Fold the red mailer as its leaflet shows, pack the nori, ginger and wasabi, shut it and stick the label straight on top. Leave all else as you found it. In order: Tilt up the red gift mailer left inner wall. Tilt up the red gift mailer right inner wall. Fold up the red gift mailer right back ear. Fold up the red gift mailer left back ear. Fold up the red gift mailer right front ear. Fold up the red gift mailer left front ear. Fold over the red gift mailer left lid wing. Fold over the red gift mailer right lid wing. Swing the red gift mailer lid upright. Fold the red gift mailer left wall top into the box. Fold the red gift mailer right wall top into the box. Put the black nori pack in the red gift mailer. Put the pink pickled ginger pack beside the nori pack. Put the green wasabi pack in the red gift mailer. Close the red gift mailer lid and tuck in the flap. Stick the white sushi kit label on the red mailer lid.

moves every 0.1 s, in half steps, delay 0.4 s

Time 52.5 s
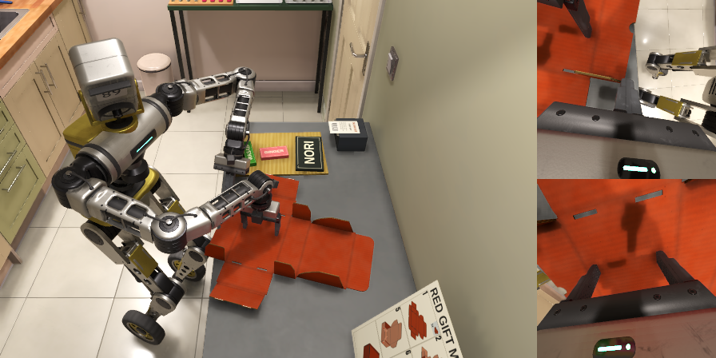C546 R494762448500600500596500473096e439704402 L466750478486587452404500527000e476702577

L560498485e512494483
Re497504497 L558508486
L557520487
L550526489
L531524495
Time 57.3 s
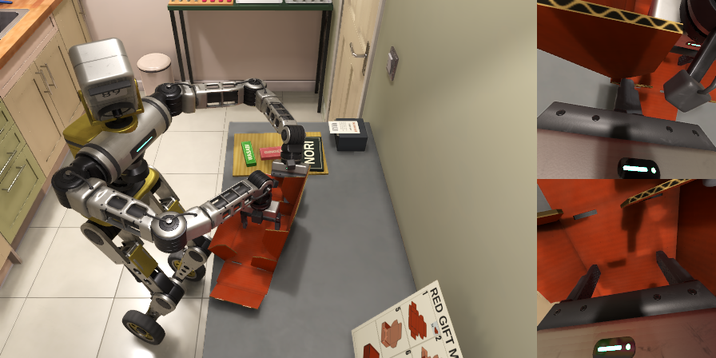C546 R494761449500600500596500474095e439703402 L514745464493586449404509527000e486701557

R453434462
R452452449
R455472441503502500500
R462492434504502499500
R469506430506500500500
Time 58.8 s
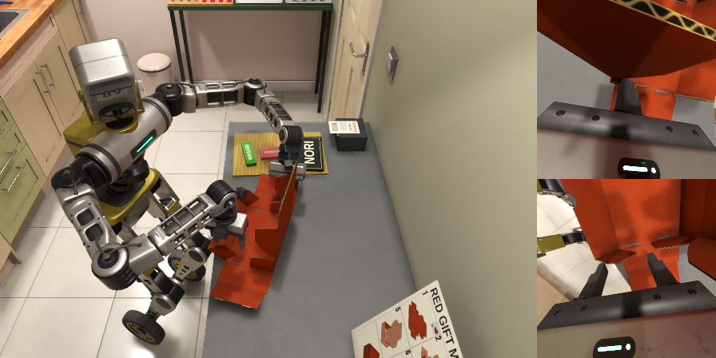C546 R472738418502600505596500473068e415695371 L513745464492586449404508527000e486702557

R500532497e493508496
R503524497
R519514493
R538514488
R549518484497500500500
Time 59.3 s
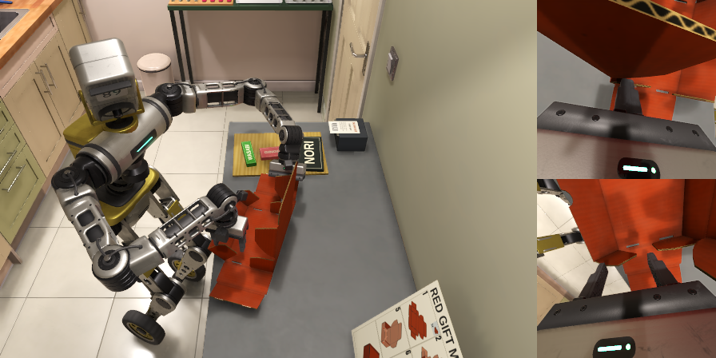C546 R472741418501600505596500473068e415696371 L513745464492586449404507527000e486702557

R549524484
R546530484
R540536487
R521544491501500504500
R506548494501500507500
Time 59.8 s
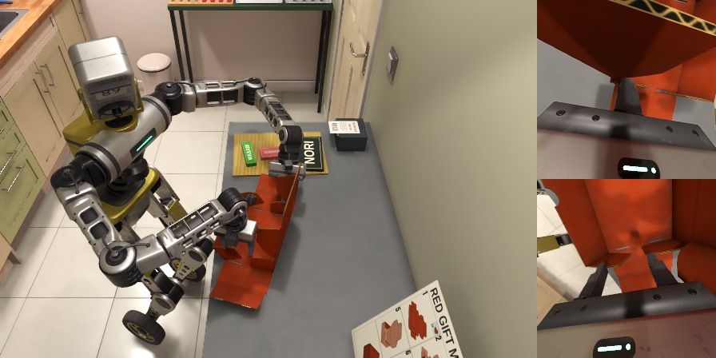C546 R480742416501600505596501473068e418696374 L513745465493586449404508527000e486701557

R497548494
hold
hold
R496550496501502510494 L496502501506498503500
R496552496501502510487 L494482508504492504500
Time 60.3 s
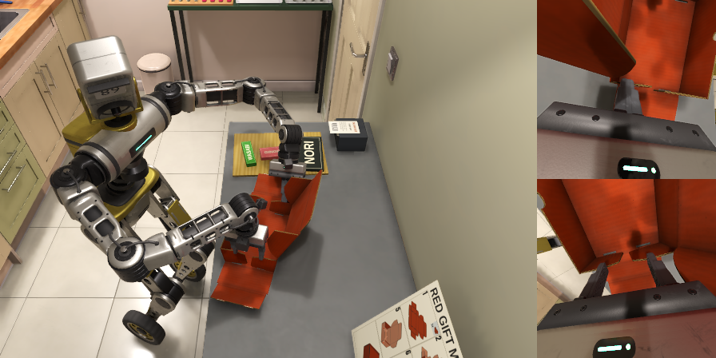C546 R486745414502600505596500473067e422697377 L513745465494586449404509526000e486701557

R496552496500500511500 L498460535500488503500
R496548496500500511500 L501456565498486504500
L504476565494478508500
L506494547491470511500
L505504534491466511500
L506508527491464511500
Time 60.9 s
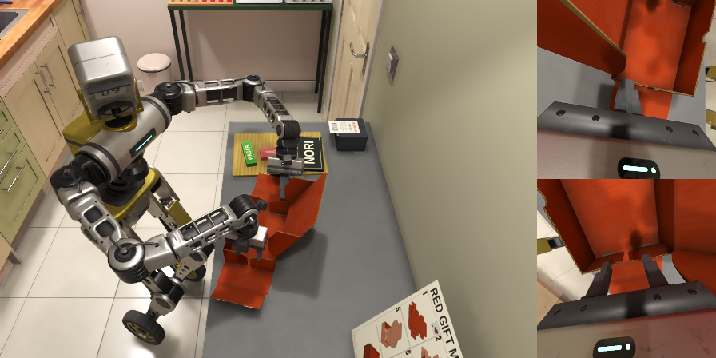C546 R486746414502600506596500473053e422698377 L512740468495586449403507521000e485699561

L506510524490464512500
L506510524491464514500
L508508526493464513500
L506510524491466511500
L506510524491466511500
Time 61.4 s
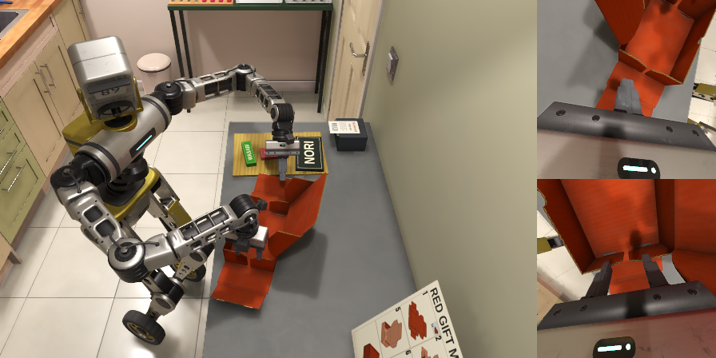C546 R486746414502600506596500473053e422698377 L511737482503582442400499494000e476698577

L506510524490464512500
L508510526490464512500
L508508526491464511500
L506508524491466511500
L506510524491466511500
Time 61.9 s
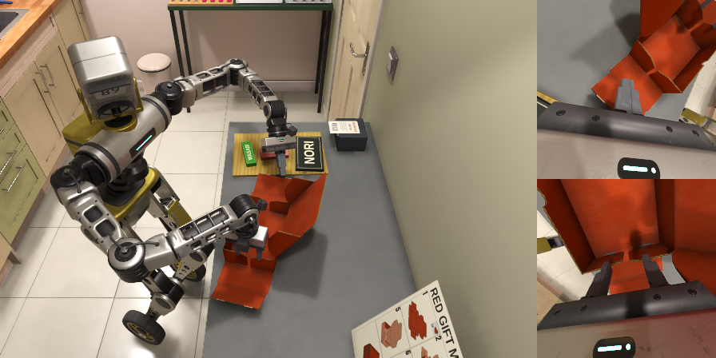C546 R486746414502600506596500473053e422698377 L512739490515577438409487462000e469698586

L506510524491464511500
L506510524490464512500
L505510526491464514500
L505510526493464513500
L506510524491464511500
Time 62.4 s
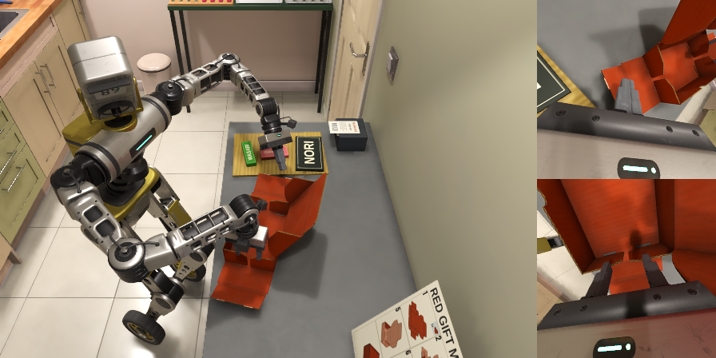C546 R486746414502600506596500473053e422698377 L512740497528573438428474436000e461696593

L506514524490464512500
L504528521490466512500
L501542516491468511500
L499560501496478507500
L493570484498490504500
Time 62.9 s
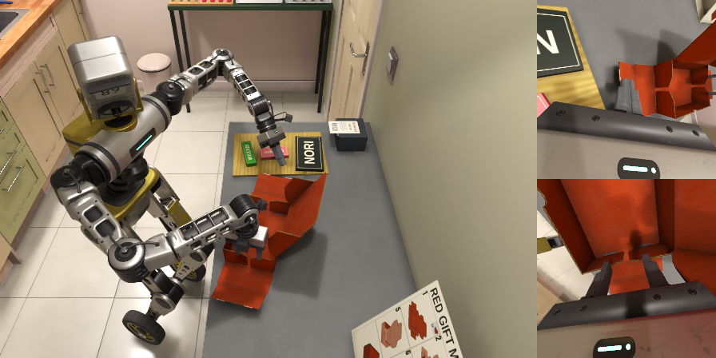C546 R486746414502600506596500473053e422698377 L513742505541572444457461419000e454695597

L491546462491498503500
L489512445484500504500
L488494435481500507500
L488488432481500507521e532512475
L489480439494500503500
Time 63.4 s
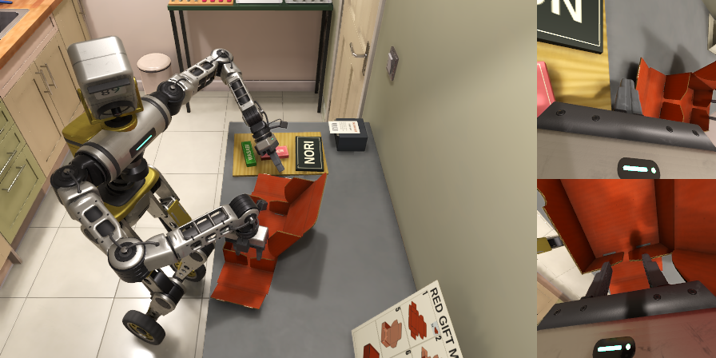C546 R486746414502600506596500473053e422698377 L511754507548571449479453414000e454696597

L487472437507502499533
L490464440518502496500
L492458445523502495500
L490466440521500496500
L489476436517500498500
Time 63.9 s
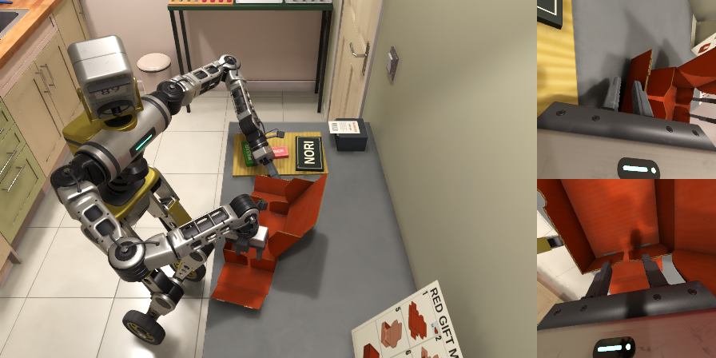C546 R486746414501600505596500473052e422698377 L508751493547566441481442421021e461700592

L489488433511500497500e553504422
L489500433507502499503e543506426
L490516440514502498503e539506419
L494528453526500495500
L498532472533500494500
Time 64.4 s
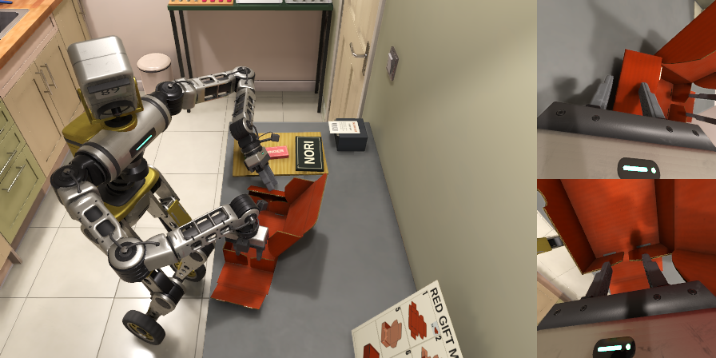C546 R486746414501600506596500473052e422698377 L504742477549573452479456413045e477702575

L502532487537500492494
L504540496537500492500
L506548500534500492493
L506548503526502495500
L504540502516502499500
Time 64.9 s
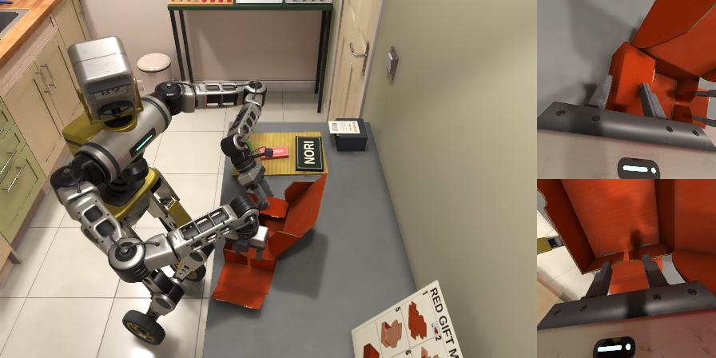C546 R486746414501600506596500473052e422698377 L501745464552578465477473406048e487703554

L504524502
hold
L504506499
hold
L506506500501500501494
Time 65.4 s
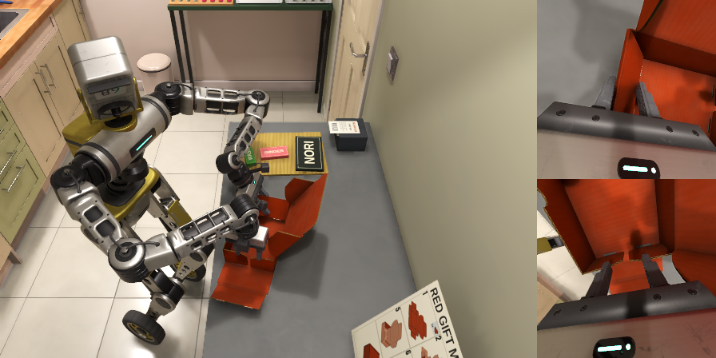C546 R486746414501600506596500473052e422698377 L501754465558581486476500403036e489705541

L508510509507500499500
L511514517514500498495
L511520514518500496500e502496484
R496548496 L508526509520498495500e503496475
L507528504514498498500
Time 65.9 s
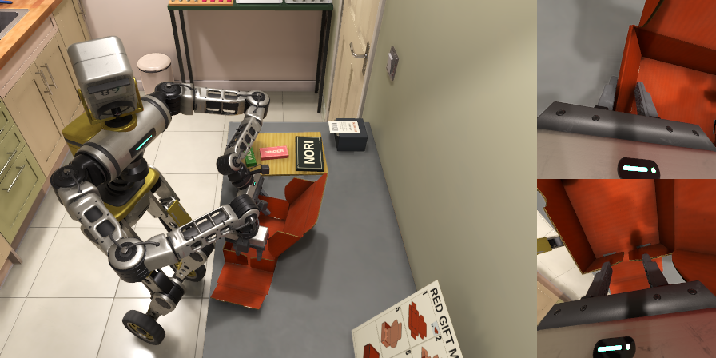C546 R486746414501600506596500473052e422698377 L501755465557581487476501403030e489705542

L506528500
L506528500
L507522502
L508508506
L510496507
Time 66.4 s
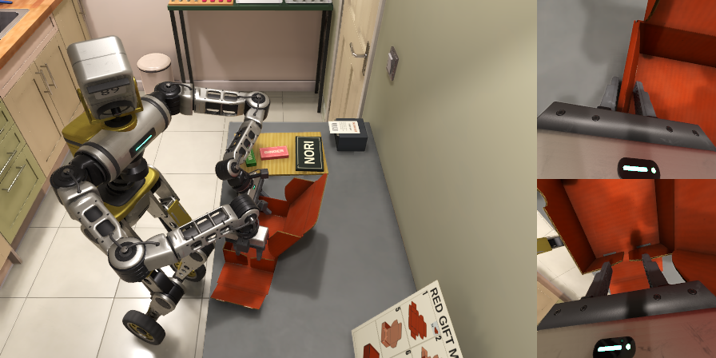C546 R486746414501600506596500473052e422698377 L502757467560580496476513404026e490704538

L510492510
L511496509
L508502503
L506508497
L504516499
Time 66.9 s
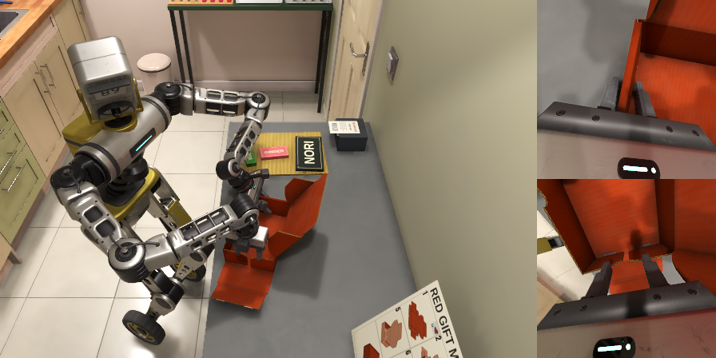C546 R486746414501600506596500473052e422698377 L502757469559581497477514404026e490704538

L504526499
L504536499
L506544500
L506544500
L507546502
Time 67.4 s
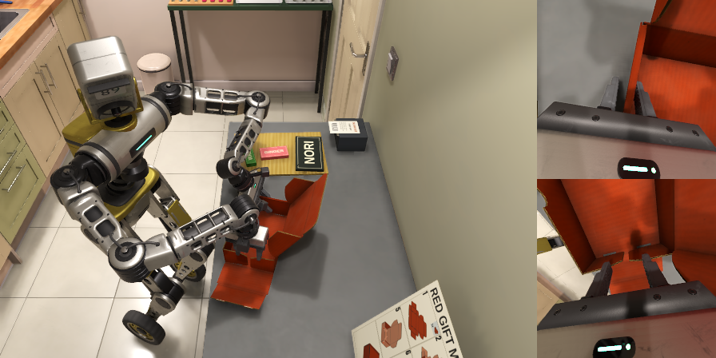C546 R486746414501600506596500473052e422698377 L502757469560580496477513404026e490704540

hold
hold
hold
L510540502
L508530500
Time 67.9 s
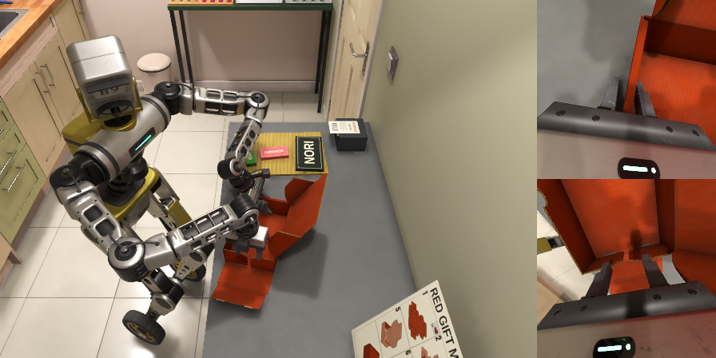C546 R486746414501600506596500473052e422698378 L502759469558582496476512404026e489706540

L510518499500500492487
L507510490487500495500
L506504486476498498500e497502525
L507506490482498498497
hold
L507508496499500496500
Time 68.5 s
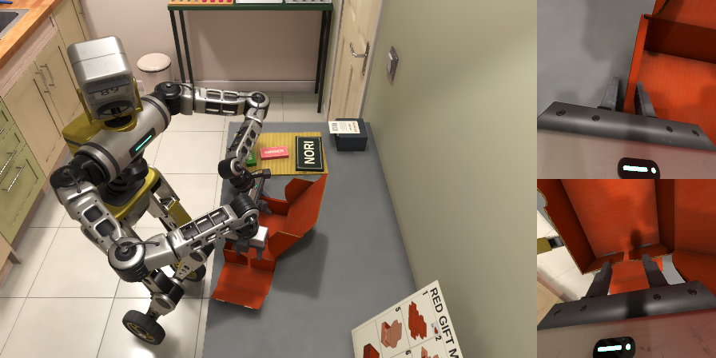C546 R486746414501600506596500473052e422698377 L502759469557582496476512404024e489706540

hold
hold
hold
R497534497 L504516496500500500503
R499520499 L504520496500500500497
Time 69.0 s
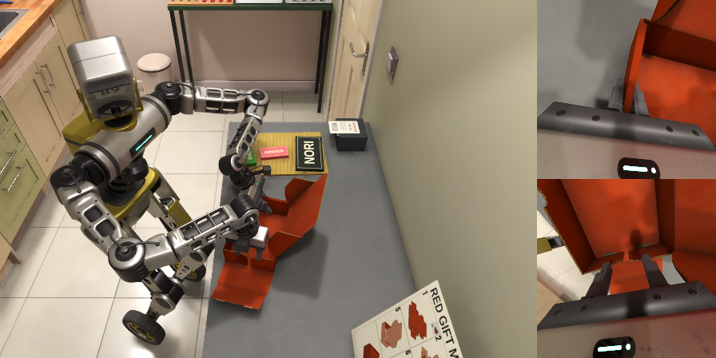C546 R486746414501600506596500473052e422698377 L502758468556581486476500403011e489706544

R500506500 L506522497500500500496
R496490498
R472472494504506504497
R447460487507514502495
R452470479508522500500 L501520499
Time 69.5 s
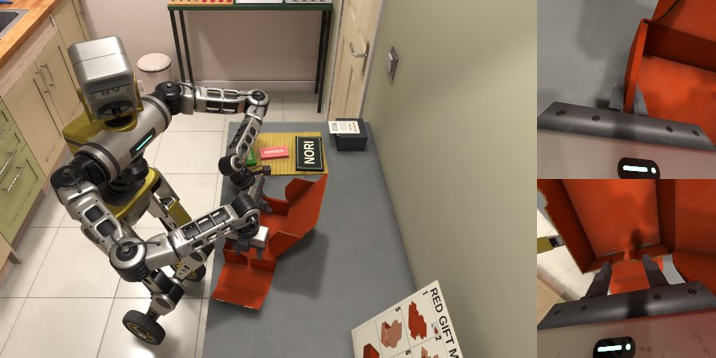C546 R486746414500600505596502473054e423697378 L502758468557581486477500403009e489706544

R474486475511530500497
R487494474516534499500
R488496473516534499497
R489496471516534499500
R492498472516534499496
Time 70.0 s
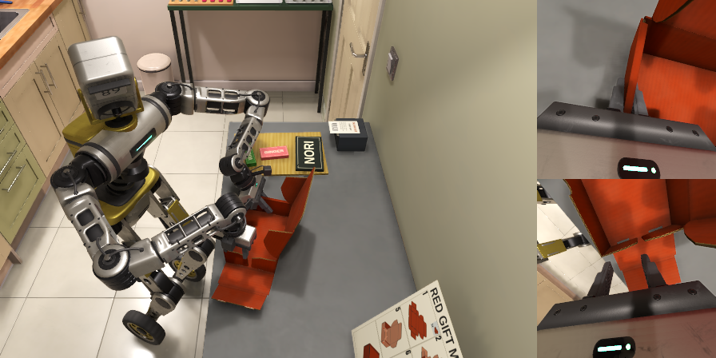C546 R477738410500599511592504461046e416696372 L502758467556581486477500403009e489706544

R495498472514534498500
R496502473516534496496e461504482
R499504470517532495500e458500482
R501504469517532495496e458506485
R505504470517532495500
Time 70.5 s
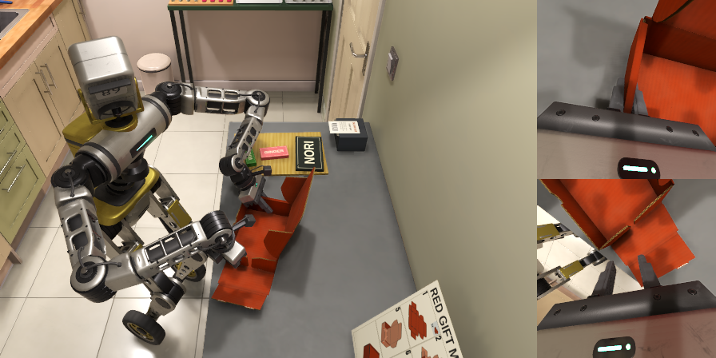C546 R474737403507597524575511435039e405698365 L502758467557581487477500403009e489706544

R508508470518532496496
R509510469517532495500
R508512468517532495495
R508510468519532493500
R509510469519532493496
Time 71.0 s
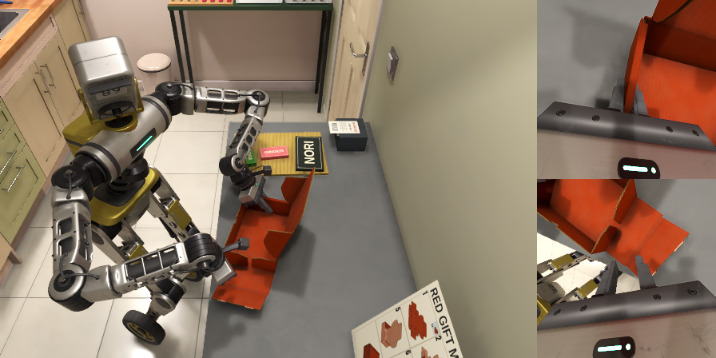C546 R474737395521592535553520417027e394700361 L502758467556581486477500403009e489706544

R508510470519532493500
R509510469519532493496
R509510469517532495500
R509510469517532495496
R509510469519530493500
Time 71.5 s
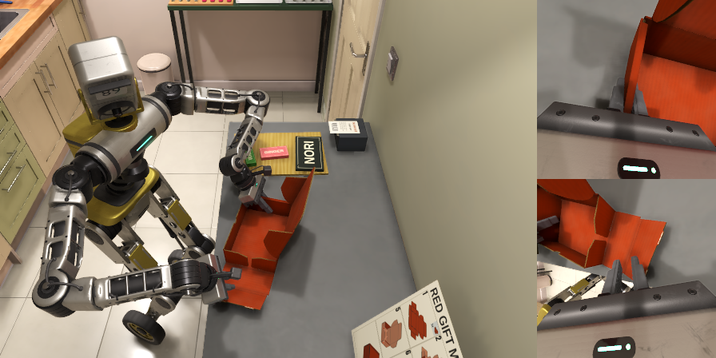C546 R475739387537583541527532409018e385703359 L502758467556581486477500403009e489706544

R509510469519532493500
R509512469519532493500
R508516470517532495491
R508528473517532495500
R508542482516528493500
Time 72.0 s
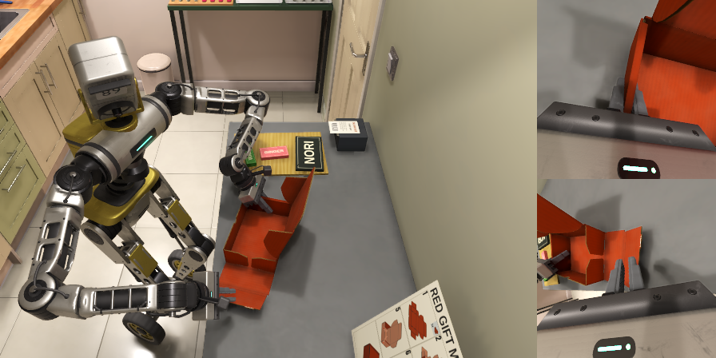C546 R477741378554573541502547412009e377705358 L502758467556581486477500403009e489706544

R503562497510518496500e489512503
R501568510e497514503
R501546510e501508501
R501518504500500500500e501506501
Re500500500
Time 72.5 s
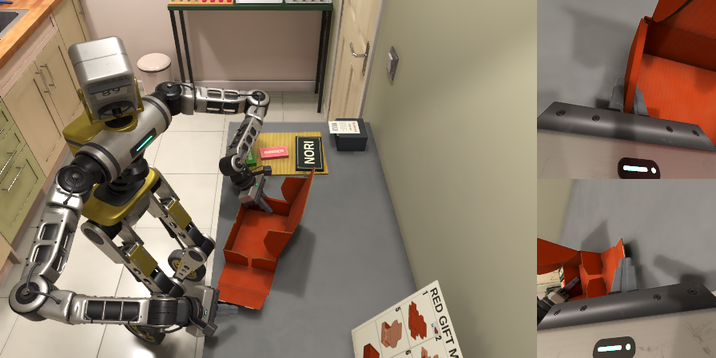C546 R479749372569564534482561423000e370707358 L502758467556581487477500403009e489706544

hold
hold
hold
hold
hold
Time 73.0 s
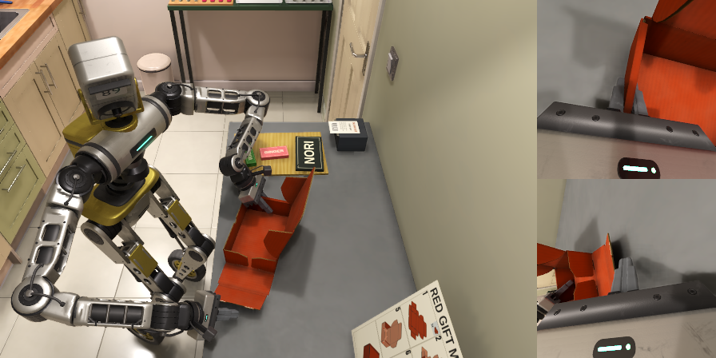C546 R479757374569564534481561423000e370709359 L502758467556581486477500403009e489706544

R503504497
hold
R503502500
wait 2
R512496524
R520492550
R521490563
R518486563499498501522
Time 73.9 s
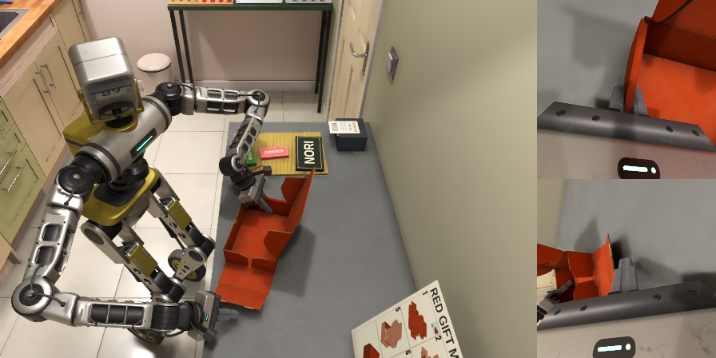C546 R479757374569564534481561423000e370709359 L502758467556581486477500403009e489706544

R517476558493498504500
R517468564489498505527
R516462554480500505500
R516460551476500506500
R516466554480500505500
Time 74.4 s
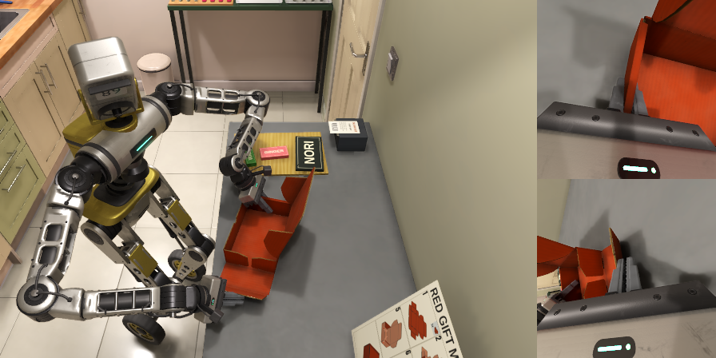C546 R482753384570564533480560423019e374709359 L502758467557581487477500403009e489706544

R517476558486500505500
R518490563491498503500
R519500567494498503503
R515516560487498504500e560500520
R512526544477500508500e557500520
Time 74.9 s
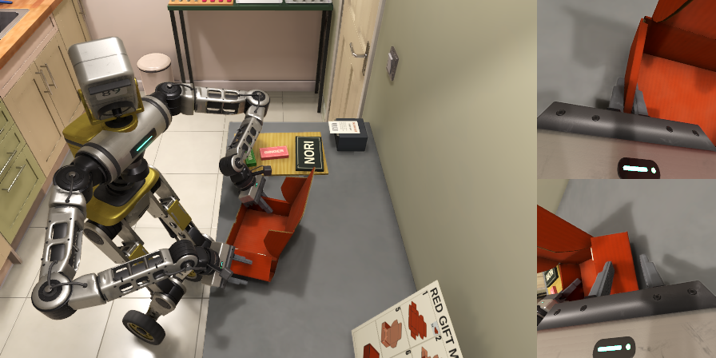C546 R486743400566572522478546414045e384706359 L502758467557581487477500403009e489706544

R508528526469500511500e557500523
R505532511466500510494e552496523
R503538500463498510500e543502522
R500550497466498510493e538508522
R500548494476500509500
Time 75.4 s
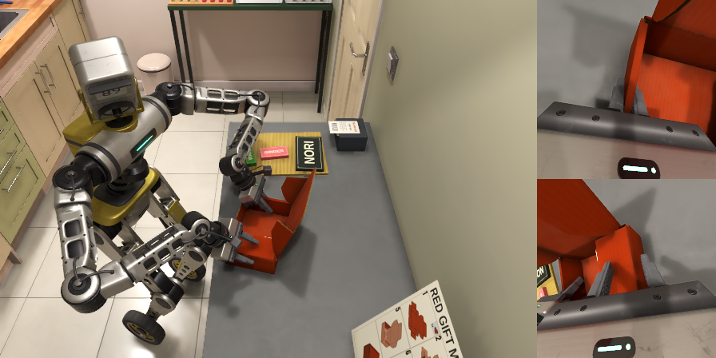C546 R490744415564576512477533409048e399706363 L502758467556581487477500403009e489706544

R499540493487500507494
R498528483489500505500
R495526477486500505493
R498522480483500505496
R499528484481500507500
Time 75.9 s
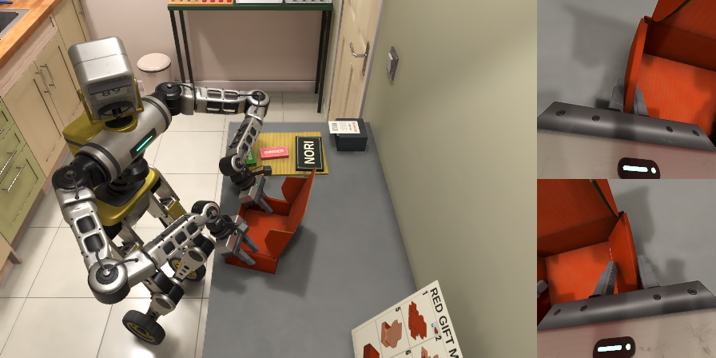C546 R490751416559580489476504403036e410707369 L502758467557581487477500403009e489706544

R500528492
R500528494496502504500
R500528494
R500522492
R500508489
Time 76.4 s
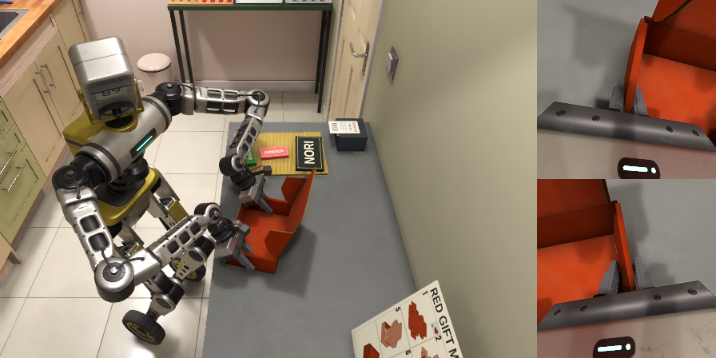C546 R489757413556580478477490403027e412708371 L502758467556581487477500403009e489706544

R500496489499500499497
R500492483
R500496483
R502500490
R503506494
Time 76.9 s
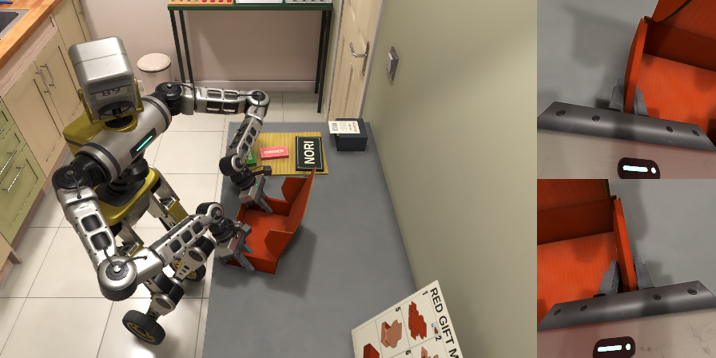C546 R489758413553581475476486404027e413708372 L502758467556581486477500403009e489706544

R503514494
R502524496500502500503
R500536494
R500544494e500510503
R502546496e499512501
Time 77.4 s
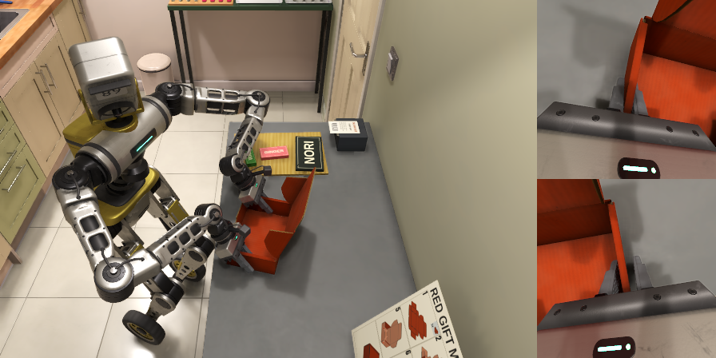C546 R489757411554580475477486404024e411708370 L502758467556581486477500403009e489706544

R502548496
R503546494499500499500
hold
hold
R504542493
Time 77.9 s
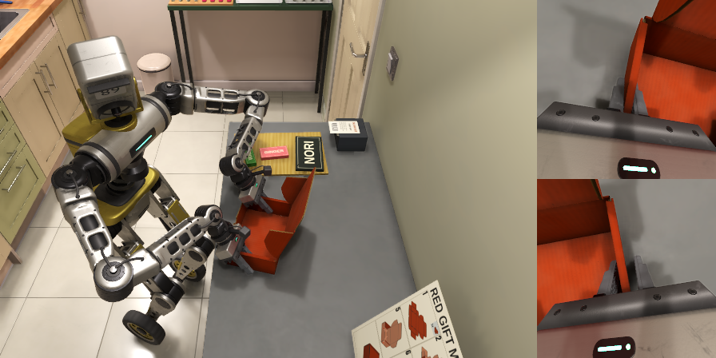C546 R489759411554581476476487404027e412708371 L502758467556581486477500403009e489706544

R504532493
R504520496497500494486
R507512502510500490500
R508508503522504488500
R508506503517502489500
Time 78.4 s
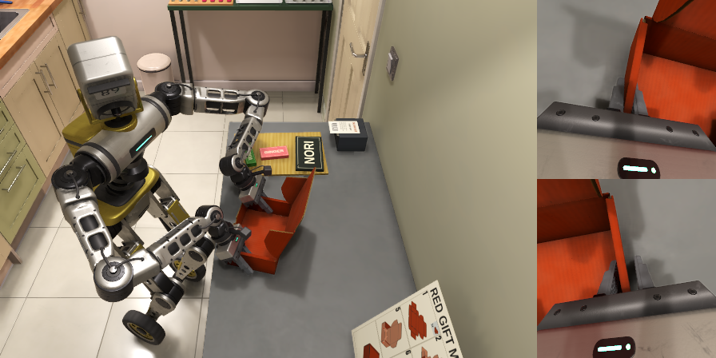C546 R488759411552582477477487404027e412708371 L502758467556581486477499403009e489706544

hold
hold
hold
R506500503500498497513
R507492507497498500500
